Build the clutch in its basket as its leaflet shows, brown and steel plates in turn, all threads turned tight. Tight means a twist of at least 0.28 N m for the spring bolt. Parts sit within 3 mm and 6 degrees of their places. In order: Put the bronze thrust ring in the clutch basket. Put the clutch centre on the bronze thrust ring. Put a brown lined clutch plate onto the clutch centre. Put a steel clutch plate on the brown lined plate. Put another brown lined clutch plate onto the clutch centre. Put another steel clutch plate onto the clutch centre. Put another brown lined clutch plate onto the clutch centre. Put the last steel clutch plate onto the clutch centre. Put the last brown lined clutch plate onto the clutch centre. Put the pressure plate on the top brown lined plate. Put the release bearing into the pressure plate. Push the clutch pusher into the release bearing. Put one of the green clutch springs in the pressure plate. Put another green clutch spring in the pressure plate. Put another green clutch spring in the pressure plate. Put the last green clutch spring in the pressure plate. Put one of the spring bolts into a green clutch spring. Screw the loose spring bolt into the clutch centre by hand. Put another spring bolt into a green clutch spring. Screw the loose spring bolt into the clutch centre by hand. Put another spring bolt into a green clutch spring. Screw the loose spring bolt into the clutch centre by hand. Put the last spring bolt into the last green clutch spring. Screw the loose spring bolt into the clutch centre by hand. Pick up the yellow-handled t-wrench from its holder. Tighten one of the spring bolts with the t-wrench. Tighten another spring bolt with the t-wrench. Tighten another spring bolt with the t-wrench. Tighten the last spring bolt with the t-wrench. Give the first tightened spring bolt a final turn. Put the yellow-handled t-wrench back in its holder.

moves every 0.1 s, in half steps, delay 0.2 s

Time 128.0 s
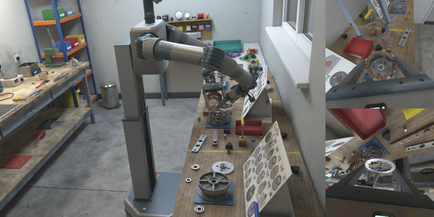C524 R575701686460571558418501443111e547604604 L570717711513570430402500481110e569651841

L498528501
L498522501
L498518501
hold
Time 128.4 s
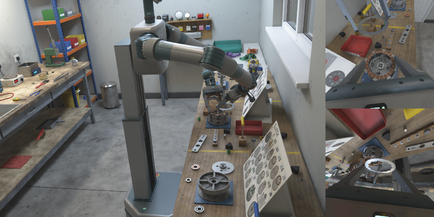C524 R575701686460571558418501443111e547604604 L570722711512571430402500482110e568654840

L497504500500500500518
hold
hold
hold
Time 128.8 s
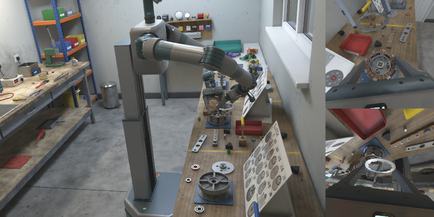C524 R575701686460571558418501443111e547604604 L570725711513571431402500482121e567655840

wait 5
L498500501
L500500503
hold
hold
hold
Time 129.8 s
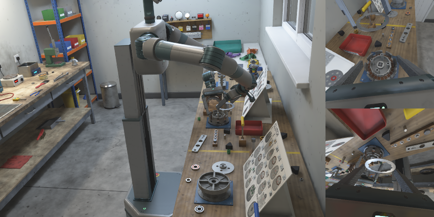C524 R575701686460571558418501443111e547604604 L570725711513571431402500482128e567655840

R495502511 L498484501
R492506526 L498466501500498500500
R486516552 L497438500498496504500e518468504
R482526574498500501500 L496422505498490511500e520460510
R476534594 L499414530497476530500e510450535
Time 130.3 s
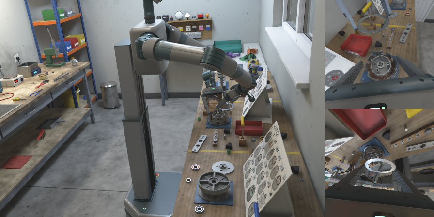C524 R575701689460571558418500443111e548605606 L570722711513571431402500482128e568653841

R476540604e543528563 L502420560495460548500e490446564
R477542601e541532564 L507430589492448560500e470440591
R480544591e533536560 L506442604492444565500
R482540564500502500500e523538545 L506452611494444566500
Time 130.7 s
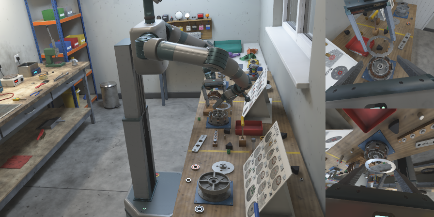C524 R572707702459571557418499443111e553608613 L571709716511571431406485470128e569647846

R488534538e514528529 L508454613494444566500
R495520514e506518515 L508456613496444567500
L508454613498444566500
L506454611498444566500
